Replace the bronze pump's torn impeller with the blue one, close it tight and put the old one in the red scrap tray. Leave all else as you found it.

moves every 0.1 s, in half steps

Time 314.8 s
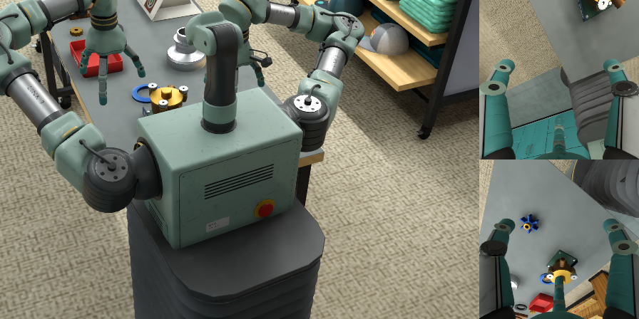C540 R505745608500600500412500452142t500418647i571541647m429541647e572706616 L430726584500600500588500548142t500582647i571459647m429459647e382676533

R499498497 L499498497
B500501499
B499503495
B498506489
B497509483
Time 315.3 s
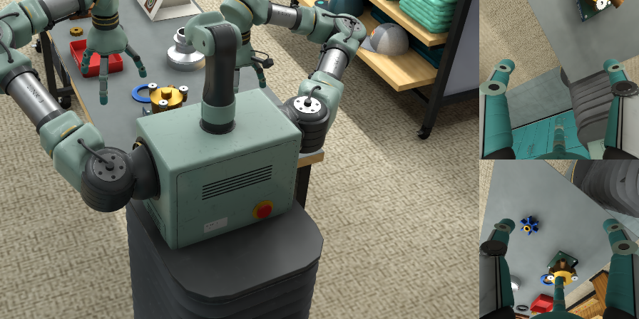C540 R506745607500600500411500454142t500418647i571541647m429541647e572706614 L430726585500600499589500546142t500582647i571459647m429459647e382676534

B497512477
B496515471
B496518466
R499496497 B495521461
B494523456
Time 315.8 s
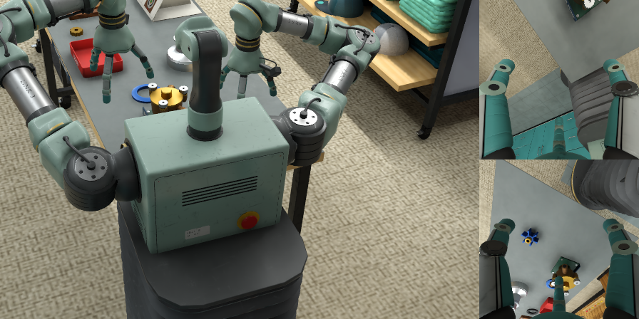C540 R512745600500600500407500464142t500418647i571541647m429541647e578706600 L434726586500600499593500536142t500582647i571459647m429459647e381676541

B493526451
B493529447
B493531442
B492533438
B492536433
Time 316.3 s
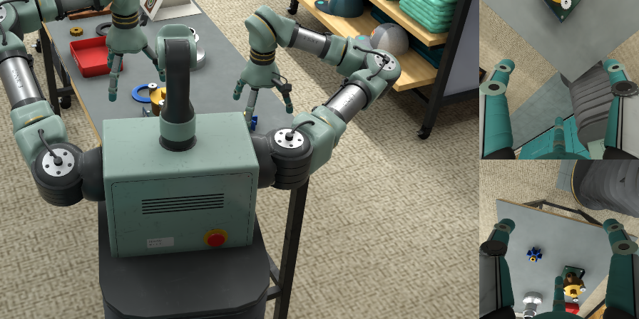C540 R521745584500600500401500485142t500418647i571541647m429541647e586706572 L442726587500600499599500515142t500582647i571459647m429459647e380676554

B491538430
B491540426
B491541423
B491543420
B490544418
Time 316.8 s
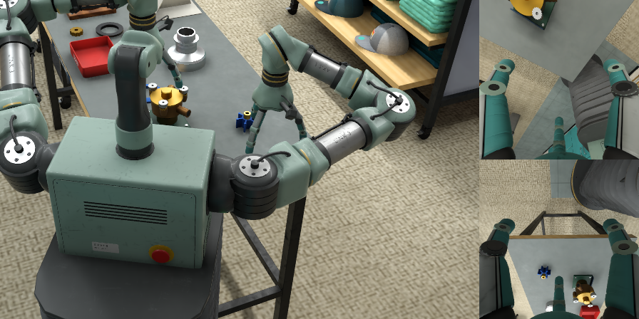C540 R527745561500600500401500513142t500418647i571541647m429541647e586706533 L452726586500600499599500487142t500582647i571459647m429459647e383676571

B490545416
B490546414
B490547413
B490548411
B490548410
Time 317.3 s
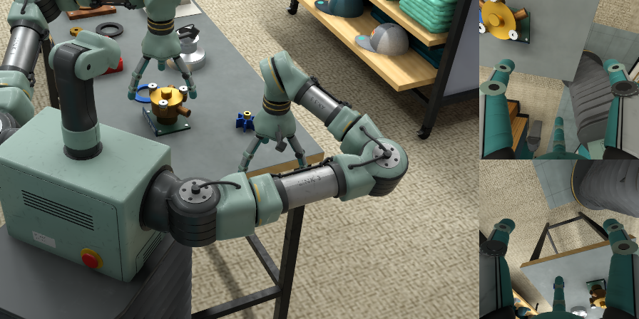C540 R526745534500600500410500544142t500418647i571541647m429541647e573706490 L462726582500600500590500457142t500582647i571459647m429459647e392676588

B490548410
B490548411
B490548411
B490548412
B490547413
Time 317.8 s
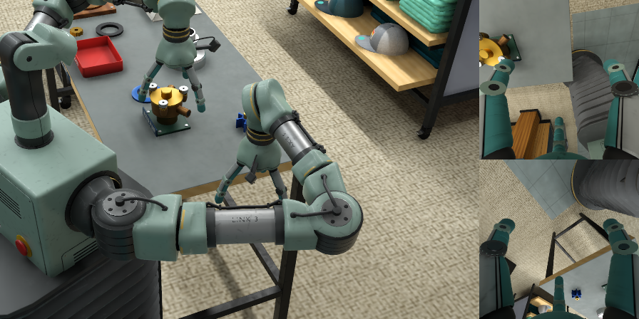C540 R516745509500600500429500570142t500418647i571541647m429541647e547706451 L471726574499600500571500430142t500582647i571459647m429459647e407676603

B490546414
B491545416
B491544418
B491543421
L497498501 B491541424
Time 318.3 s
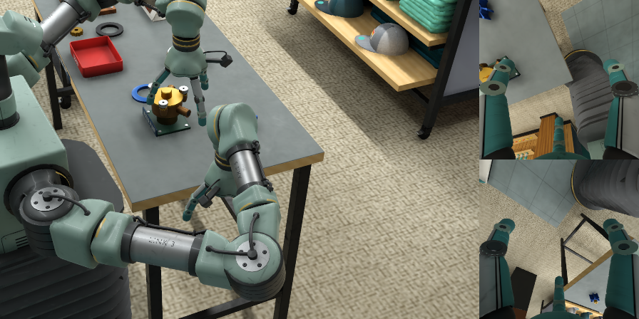C540 R502745491500600500450500587142t500418647i571541647m429541647e512706425 L476726566499600500550500413142t500582647i571459647m429459647e424676612

B491539427
B491537430
B492535434
B492533439
B493531443
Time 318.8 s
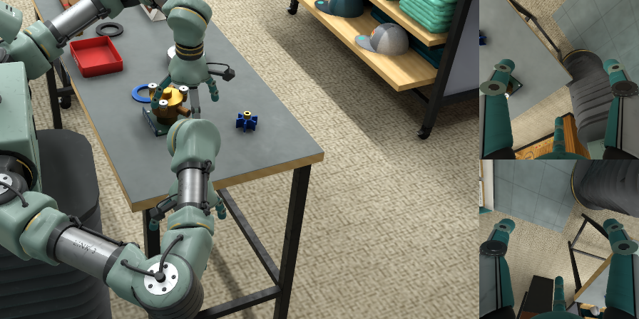C540 R484745477500600500475500597142t500418647i571541647m429541647e479706412 L479726557499600500525500403142t500582647i571459647m429459647e439676614

B493529447
B494526452
B494523457
B495520462
B496517467
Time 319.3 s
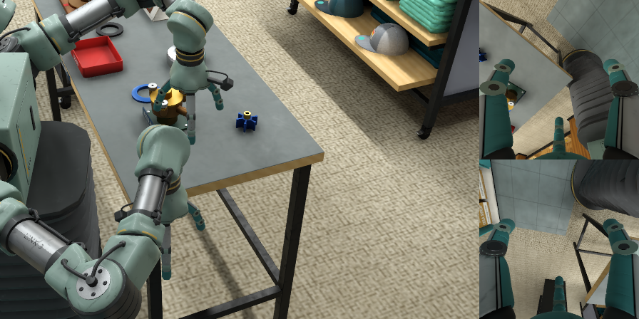C540 R471744472500600500491500600142t500418647i571541647m429541647e454706408 L479726551499600500509500400142t500582647i571459647m429459647e450676614

B496514473
B497511479
B497508484
B499505490
B499503496
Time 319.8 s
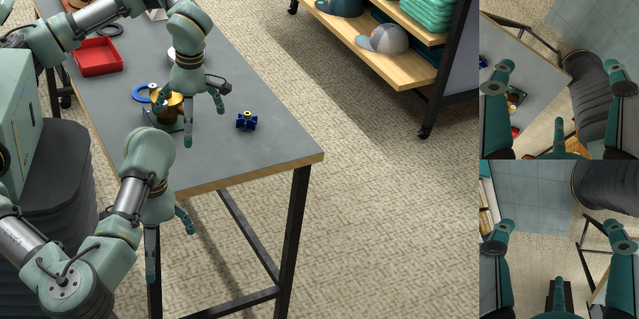C540 R466744470500600500497500600142t500418647i571541647m429541647e444706407 L479726549499600500503500400142t500582647i571459647m429459647e455676614

hold
hold
hold
L493504517500508500500t500497500i497502500m503502500
L486510536501516498500t500488500i490506500m510506500
L479520562501528498500t500488500i490506500m510506500
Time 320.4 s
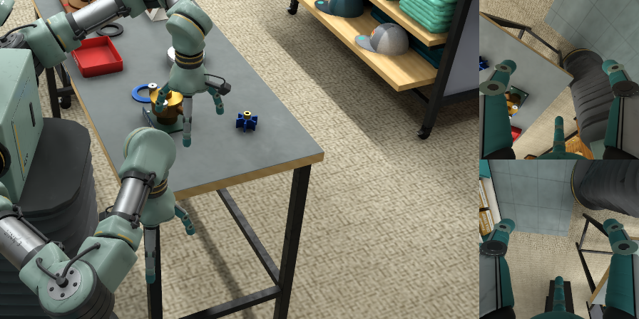C540 R467745470500600500497500600142t500418647i571541647m429541647e444706408 L479726550499600500501500400142t500580647i569460647m431460647e454677616

L473528584499536497500t500490500i490505500m510505500
L469534599500542500500t500493500i491505500m509505500
L465538609500544500500t500494500i490506500m510506500
L463538613500544500500t500495500i491506500m509506500
L463540613500544500500t500494500i491506500m509506500
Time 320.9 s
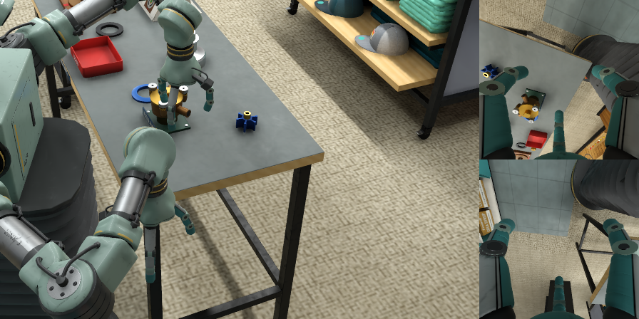C540 R466745471500600500497500600142t500418647i571541647m429541647e444706408 L473734571501600500471500404106t500564647i552470647m448470647e445681635

L463538613500544500500t500493500i490506500m510506500
L463540613502544501500t500492500i490505500m510505500
L463538613502546501500t500492500i490505500m510505500
L464540611502546501500t500492500i490506500m510506500
L464538611502546501500t500492500i490506500m510506500
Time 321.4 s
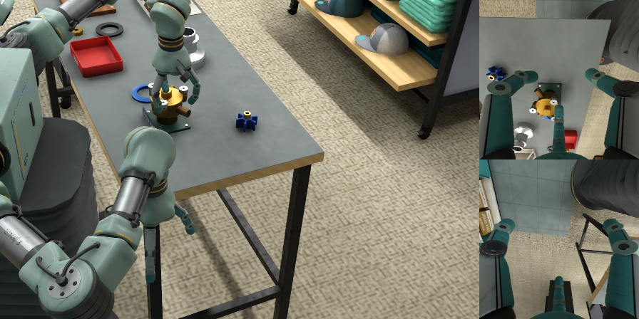C540 R466744471500600500497500600142t500418647i571541647m429541647e444706408 L466743594500600500441500419078t500553647i538478647m462478647e428688654

L465540609502544501500t500492500i489506500m511506500
L467540603500544500500t500489500i489506500m511506500
L469540595500544500500t500488500i489506500m511506500
L472538581500546500500t500488500i495503500m505503500
L477536565502544501500t500487500i495503500m504503500
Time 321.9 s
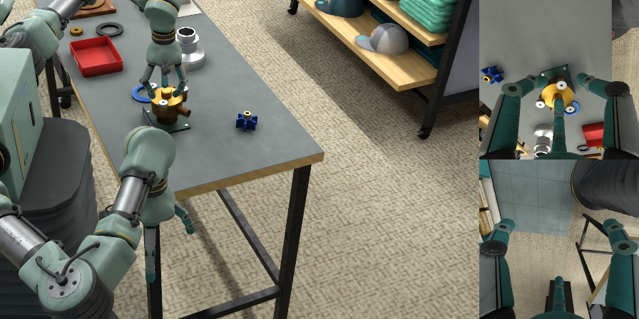C540 R466744471500600500497500600142t500418647i571541647m429541647e444706408 L459752616500600499418500442046t500537647i524486647m476486647e409696666

L485534547502538501500i499501499m501501499
L490530529502530501500t500490497i486508494m515508494
L494522515t500496500i499501500m501501500
L497512505t500491497i490506496m510506496
L497504501501502498500t500481492i482511489m518511489
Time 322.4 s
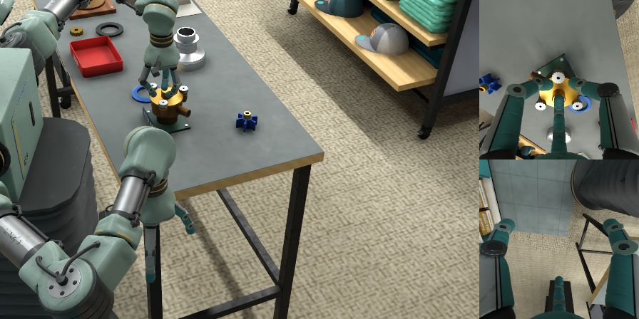C540 R467744471500600500497500600142t500418647i571541647m429541647e444706408 L457758623500600500409500459027t500526646i517490645m483490645e404700668

Lt500500501i505497502m496497502
Lt500506503i510494504m490494504
hold
hold
hold
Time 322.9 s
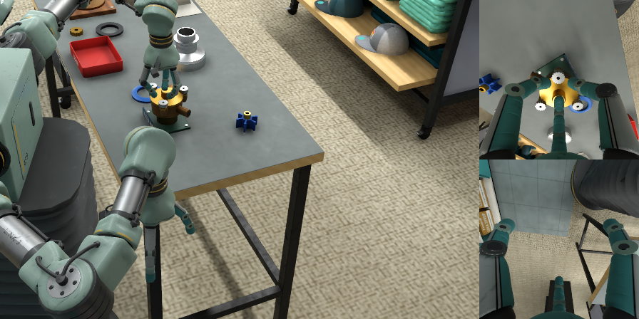C540 R466744471500600500497500600142t500418647i571541647m429541647e444706408 L457759623500600500408500460032t500524647i521488646m479488646e403700668

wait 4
L497494498
hold
hold
L497496498
hold
hold
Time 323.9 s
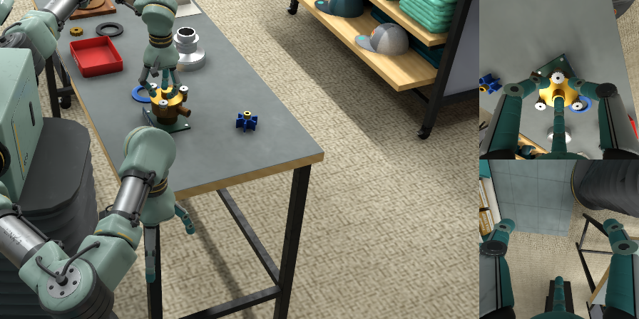C540 R466744471500600500497500600142t500418647i571541647m429541647e444706408 L457758623500600500408500460034t500525647i522488646m478488646e403700668

L500504493500512500500
L501514487500522500500
L499524486500532500500
L499530490500534500500
L499528495500536500500
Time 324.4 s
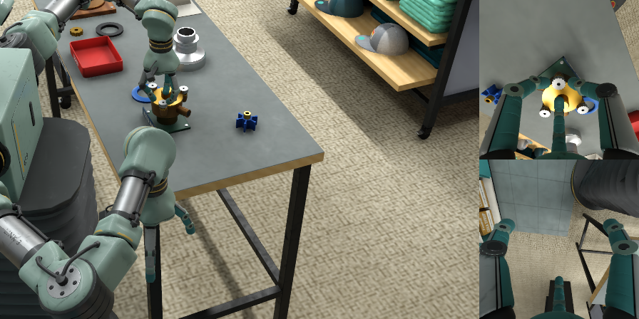C540 R467744471500600500497500600142t500418647i571541647m429541647e444706408 L457762621500600500403500474034t500525647i522488646m478488646e405701668

L498524499500534500500t500496500i497502500m503502500
L498516499500524500500t500495500m504502500
Lt500495500i496502500
L498502499t500495500i496502500m504502500
Lt500495500i496502500m504502500
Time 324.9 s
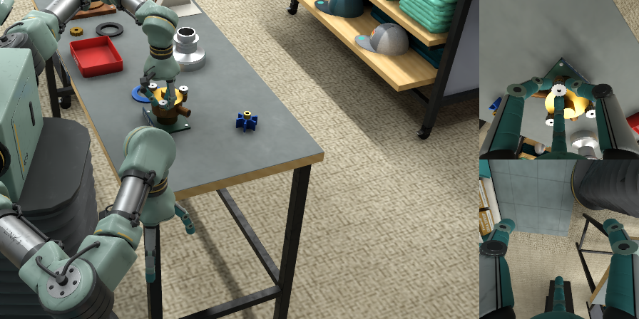C540 R466744471500600500497500600142t500418647i571541647m429541647e444706408 L458765621500600500401500489025t500519647i518490646m482489646e405702668

Lt500495500i496502500m499500500
Lt500500499i496502500m499500500
Lt500496498i497502498m504503498
Lt500492496i492505495m511506495
Lt500490496i491506494m513507494
hold
L498496499500474500500i491505496m511506495
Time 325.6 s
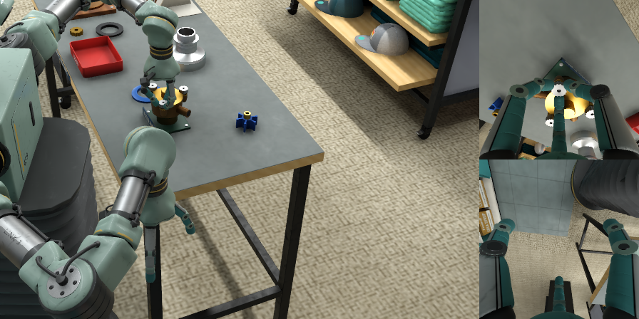C540 R467744471500600500497500600142t500418647i571541647m429541647e444706408 L457766621500600500401500489020t500517646i515491646m483490646e405702668

L498496499500426500500
L498496499500380500500
L498496499500356500500
L498498499500348500500i489504495m508508495e505504499
L498496499498346499500i488505494m509509495
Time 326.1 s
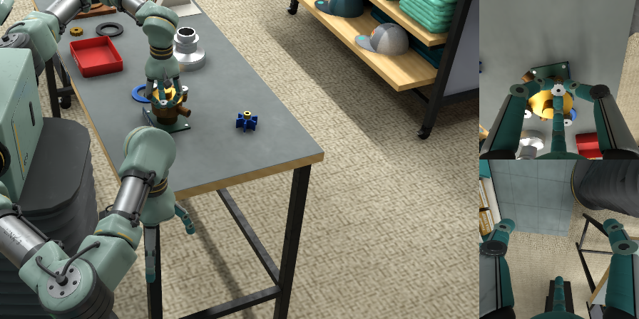C540 R467744471500600500497500600142t500418647i571541647m429541647e444706408 L458766621500600500436500423020t500517646i516492646m485489646e406704668

L498496499500344500500t500490495i487506493m511510494
L498496499500344500500t500489495i485506493m513510493
L497496498500344500500t500488494i485507492
L497496498501346498500
L496496500501346498500
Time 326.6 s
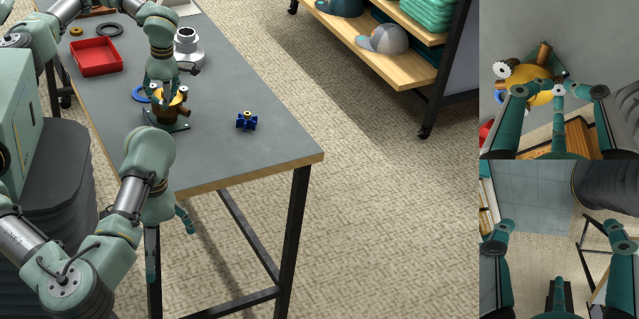C540 R467744471500600500497500600142t500418647i571541647m429541647e444706408 L458765621500600500532500405019t500516646i516491646m484490646e406706668

L496496500500346500500e503502499
L497496498498346499500
L495496497498344499500
L495496497500344500500
L495496497500346500500i484506492m512511493
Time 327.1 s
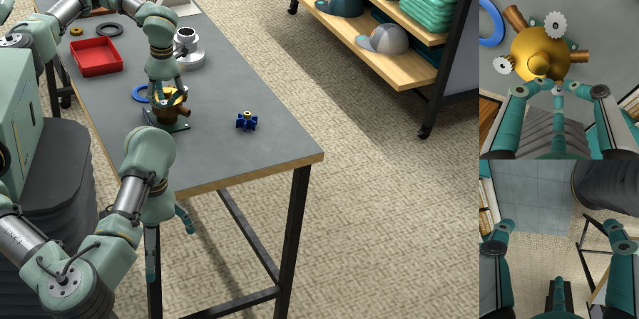C540 R467744471500600500497500600142t500418647i571541647m429541647e444706408 L458765621500600500600500499019t500517646i516492646m485490646e405707668

L495496497499346502500
L496496495498346499500
L496496495498344499500
L498496496500346500500
L498496496500346500500e509506496
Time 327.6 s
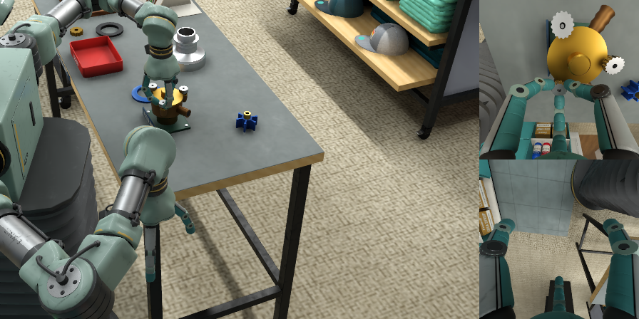C540 R466744471500600500497500600142t500418647i571541647m429541647e444706408 L458765621501600500554500584019t500517647i515492646m484491646e405710668

L498496496500346500500
L498496496498346499500
L498496496498346499500
L498496496498372499500
L499496497500420500500
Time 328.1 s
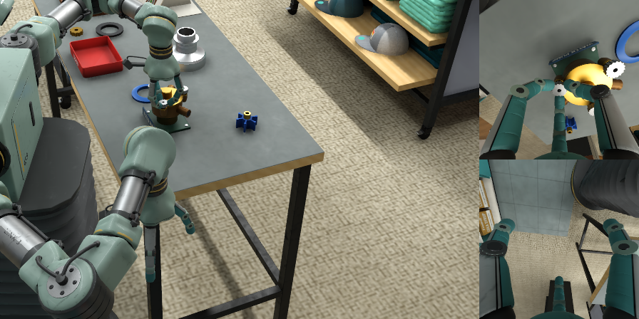C540 R466744471500600500497500600142t500418647i571541647m429541647e444706408 L457765621500600500441500581019t500517646i515492646m483492646e406712668

L499498497500464500500
Li487506493m514508492
hold
hold
L499496497t500490496i490505495m511506495
L499494497500508500500t500497499i496502499m504502499
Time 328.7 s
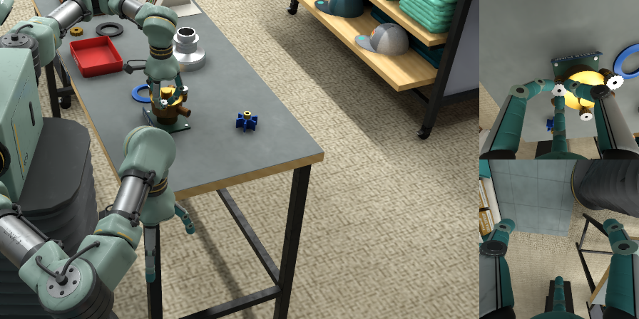C540 R466744471500600500497500600142t500418647i571541647m429541647e444706408 L457765621500600500429500570019t500517646i515491646m483491646e406712668

L499490497500550500500t500501500i501500500m499500500
Re500500500 L501490498500598500500t500502500i502499500m498499500e504484498
L501490498500636500500t500502499i502499499m498498499
L500494500500650500500t500501499
L498496499500654500500m500499500
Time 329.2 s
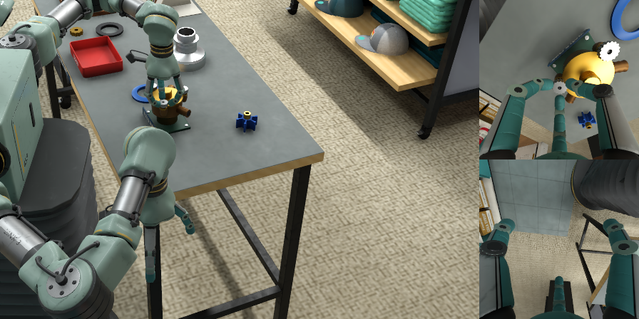C540 R466744471500600500497500600142t500418647i571541647m429541647e444706408 L458764621500600500487500599025t500521646i517490645m481490646e406710668

L496498500500654500500
L497496498500654500500t500501500
L498498499501654498500i501499501
L498498499501656498500
L498498499503656499500i502499501e503486499
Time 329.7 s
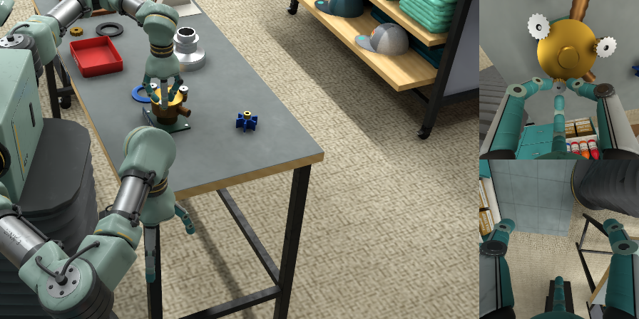C540 R466744471500600500497500600142t500418647i571541647m429541647e444706408 L458764621500600499577500564026t500522646i518490646m481490646e406708668

L498496499502654501500m500499500
L498496499502654501500
L498498499500654500500
L498498499500654500500
L498498499500654500500
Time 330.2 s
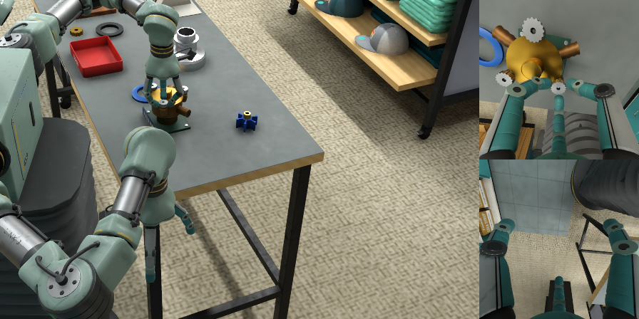C540 R467745471500600500497500600142t500418647i571541647m429541647e444706408 L458764621500600500585500448027t500522646i519489646m481489646e406706668

L498496499500654500500e504486498
L497496498500656500500
L498496499500656500500
L498498499500656500500
L497500501500654500500
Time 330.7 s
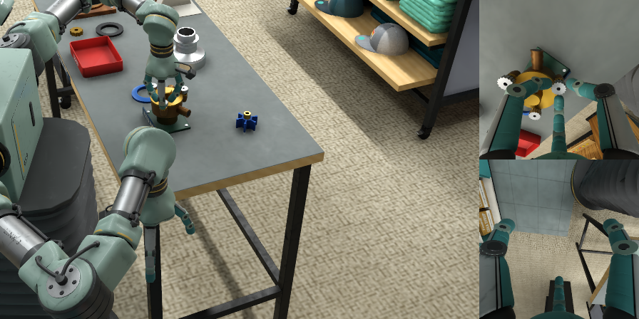C540 R466744471500600500497500600142t500418647i571541647m429541647e444706408 L458764621500600500490500401027t500522646i519489646m481489646e406704668

L497502501500654500500
L498502499500646500500t500496500i497502500m503502500e504486498
L498504499500604500500i496502500m504502500
L498500499500548500500t500496500m504502500
L498500499500470500500t500501500i496502500m499500500
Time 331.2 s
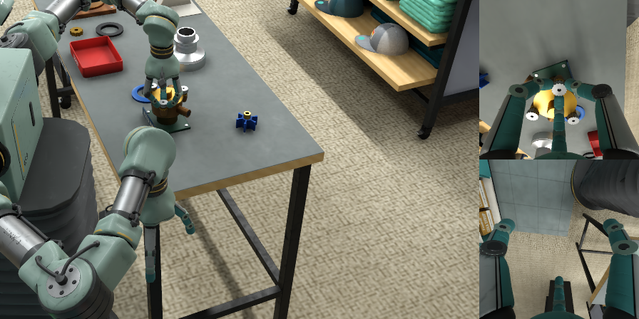C540 R466744471500600500497500600142t500418647i571541647m429541647e444706408 L458765621500600500417500445023t500519647i516490647m483490647e405702668

L498500499500406500500t500497499i497502499m504502498
L498500499500366500500t500493497i492505496m509505495
L497498498500350500500t500489495i488507493m514508493
L497496498501346498500i487506493m513509493
L497496498501346498500
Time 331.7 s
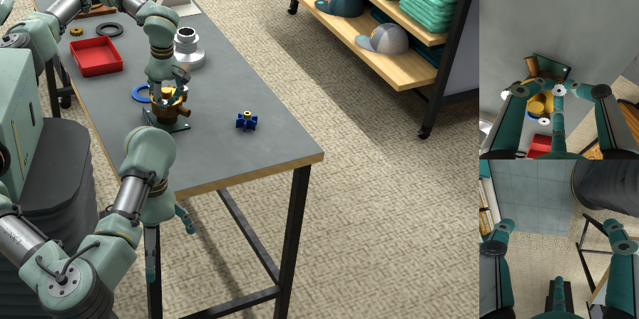C540 R467744471500600500497500600142t500418647i571541647m429541647e444706408 L458765621500600500487500401019t500517646i516492646m485490646e406704668

L498496499500346500500e505506499
L497496498498346499500
L497496498498344499500
L497496498500344500500
L497496498500346500500
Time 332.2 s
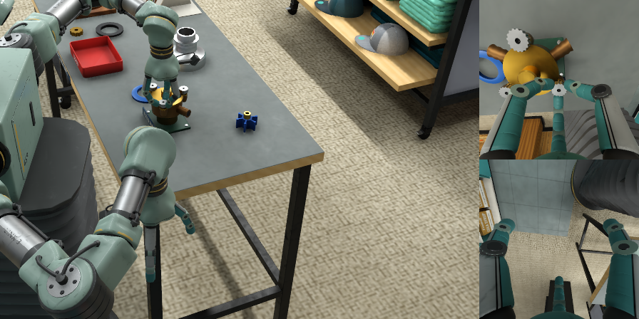C540 R467744471500600500497500600142t500418647i571541647m429541647e444706408 L458765621500600500584500446019t500517646i516492646m485490646e405706668

L498496496500346500500
L498496496500346500500i486505493m511510494e505504499
L498496496500344500500
L499496497500344500500
L499496497500346500500
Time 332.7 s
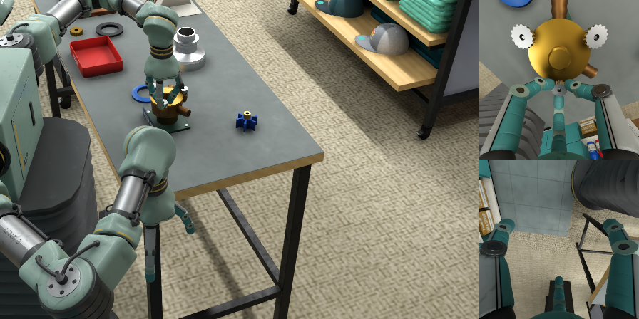C540 R466744471500600500497500600142t500418647i571541647m429541647e444706408 L458765621500600500591500542019t500518646i516492646m485491646e406708668

L499496497500346500500
L499496497500346500500
L499496497500344500500
L499496497501346498500e506506497
L499496497501346498500
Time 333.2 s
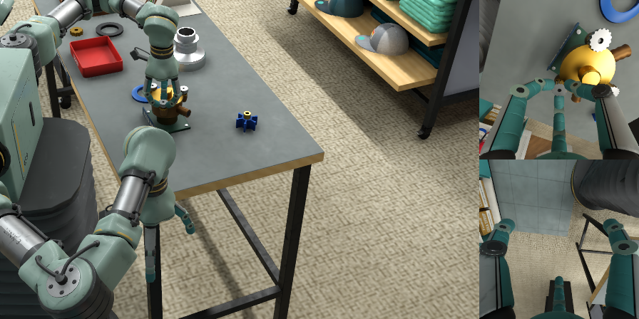C540 R466744471500600500497500600142t500418647i571541647m429541647e444706408 L458765621499600500490500599019t500518646i515492646m484491646e406711668

L499496497501354498500
L499496497498394499500
hold
L498496499500480500500
hold
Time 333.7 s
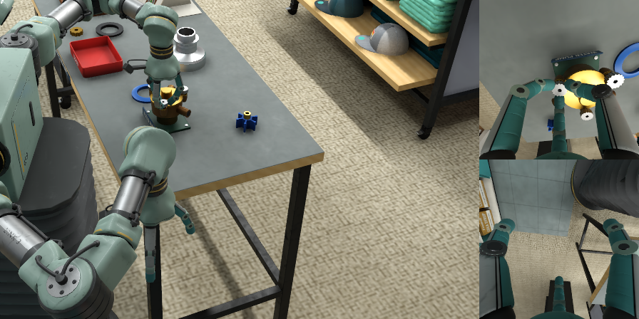C540 R466744471500600500497500600142t500418647i571541647m429541647e444706408 L458765621500600500429500571019t500518646i515492646m484491646e406712668

hold
Lt500493497i491502496m508505496
Lt500496498i496501498m504503498
Lt500499500i500501500m501500500
L498494499500526500500t500501500i501500500m499500500
L500492500500574500500t500502500i501499500m498499500
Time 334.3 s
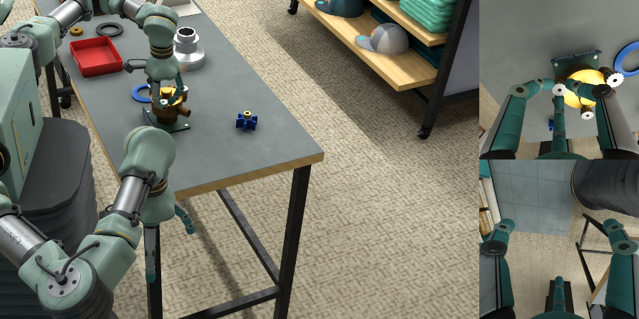C540 R466744471500600500497500600142t500418647i571541647m429541647e444706408 L458765621500600500434500575023t500520647i517491646m483491647e406712668

L500492500500620500500
L498494499500644500500
L498494499500652500500e501486498
L497496498500654500500i500501499
L498496499500654500500
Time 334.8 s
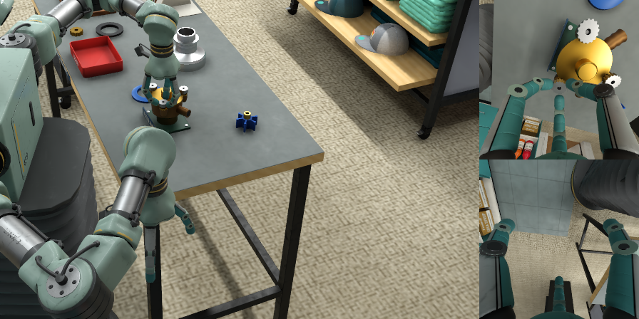C540 R466744471500600500497500600142t500418647i571541647m429541647e444706408 L458764621500600500521500598025t500521646i517490646m482490646e406709668

L498498499500654500500
L498498499501654498500
L498498499501656498500
L498498499501656498500e501484498
L498498499502654501500
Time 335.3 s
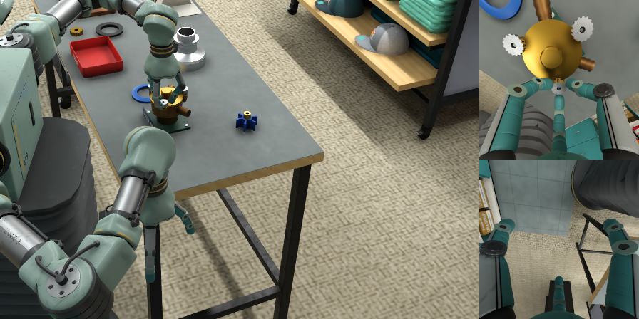C540 R466744471500600500497500600142t500418647i571541647m429541647e444706408 L458764621500600500599500512025t500521646i517490646m481490646e406708668

L498496499502654501500i499501500
L498496499500654500500
L498496499500656500500
L498498499500654500500
L497498498500654500500
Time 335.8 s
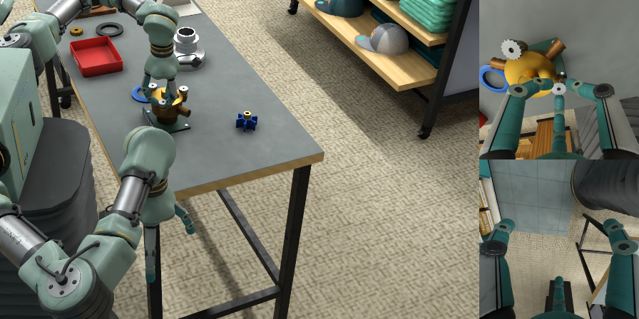C540 R466744471500600500497500600142t500418647i571541647m429541647e444706408 L458764621500600500554500416025t500521646i517491646m481490646e406705668

L497498498500654500500
L498498499500656500500e500486500
L498496499500656500500
L498498499500654500500
L498500499501654498500
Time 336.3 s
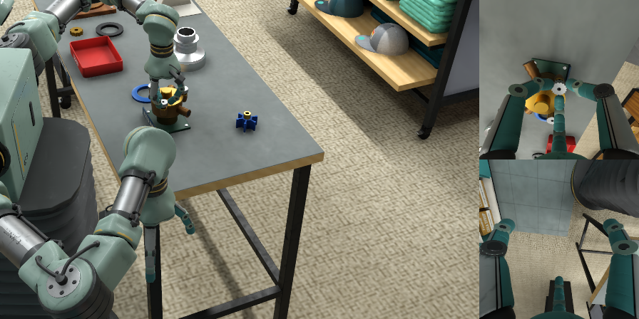C540 R466744471500600500497500600142t500418647i571541647m429541647e444706408 L458764621500600500448500415024t500521646i517491646m481490646e405703668

L498504499501628498500t500496500i497501501m504502500
L498504499500580500500
L498502499500508500500i499500500m504502500
L498500499500436500500t500499499i497502498m503501498
L498500499500382500500t500495497i492505495m509504495
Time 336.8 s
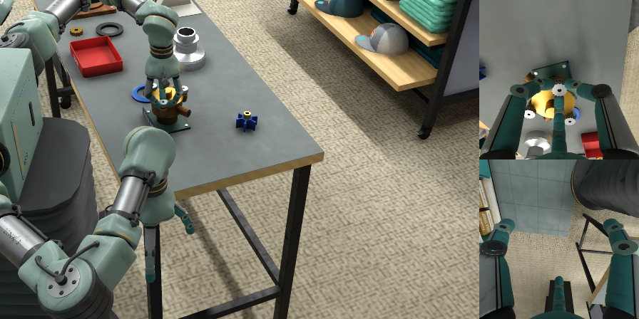C540 R466744471500600500497500600142t500418647i571541647m429541647e444706408 L458765621500600500429500430021t500519646i516492646m483490647e405703668

L498500499500354500500t500491496i487507493m513508493e505502499
L498498499500346500500t500494498i491504496m508506496
L497496498500346500500t500493497i490504495m509507495
L497496498500346500500t500492497i488505495m510508495
L497498498498346499500t500491496i487506494m512509494
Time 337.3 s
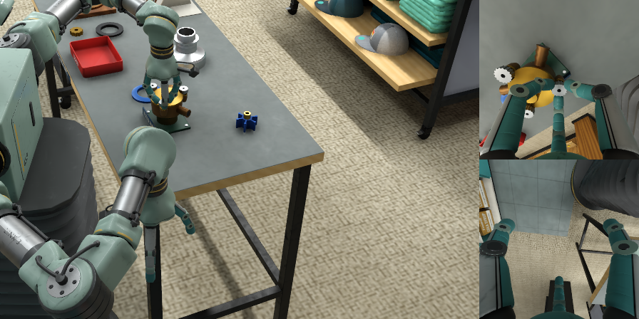C540 R467744471500600500497500600142t500418647i571541647m429541647e444706408 L458765621500600500531500405020t500518646i515492646m484490646e406704668

L497496498498346499500i486506493m511509494
L497496498500344500500
L498496499500344500500
L499498497500344500500e504508500
L498496496500346500500
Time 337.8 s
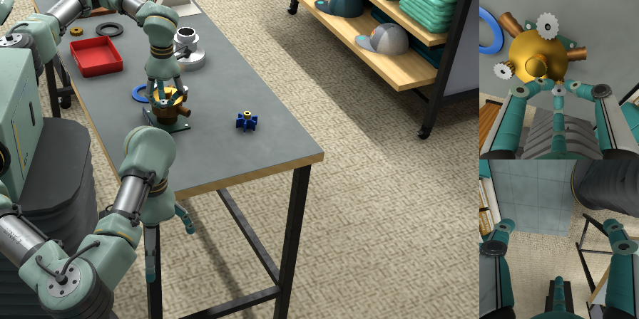C540 R466744471500600500497500600142t500418647i571541647m429541647e444706408 L458765621500600500599500488019t500518646i515492646m485490646e406707668

L498496496500346500500
L499498497500346500500
L499498497500346500500
L499496497500346500500e505508499
L499496497501346498500
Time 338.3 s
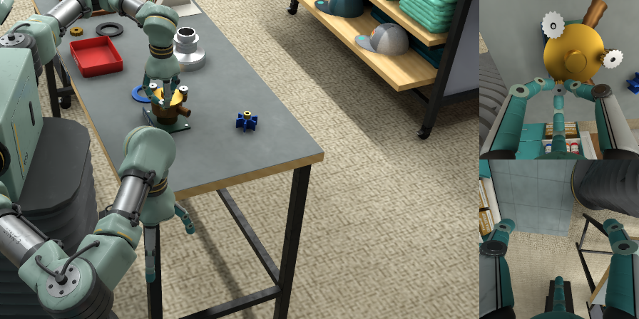C540 R466744471500600500497500600142t500418647i571541647m429541647e444706408 L458765621500600500555500584019t500518646i515492646m485490646e406709668

L499496497500344500500i486505493m510510494
L499498497500344500500
L499498497498344499500e502506497
L501498498501346498500
L500496500501372498500
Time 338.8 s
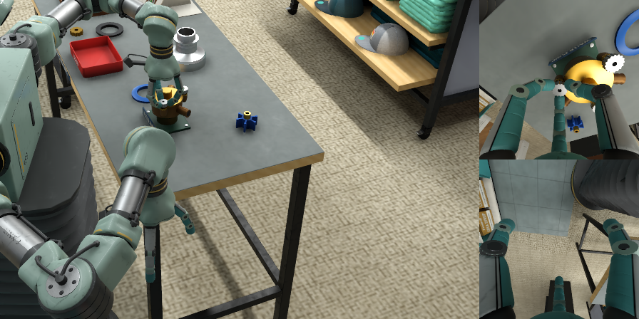C540 R466744471500600500497500600142t500418647i571541647m429541647e444706408 L458765621500600500458500591019t500518646i515492645m484492646e406711668

L500496500500420500500
hold
hold
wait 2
Lt500495498i493503497m506504497
L498494499501508498500t500499500i499500500m501500500
